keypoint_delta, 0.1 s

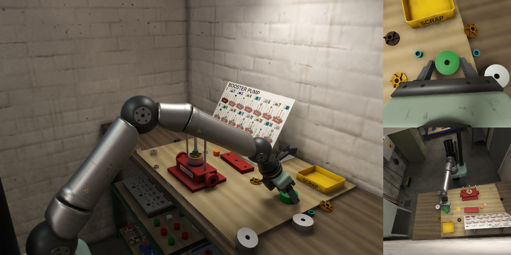R 313 561 858, 53 82 21, 37 0 -93, 68. Base. Camera 597, 0 35 94, 100 1 0

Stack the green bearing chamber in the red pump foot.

R500499500506501485494501515 B500500500
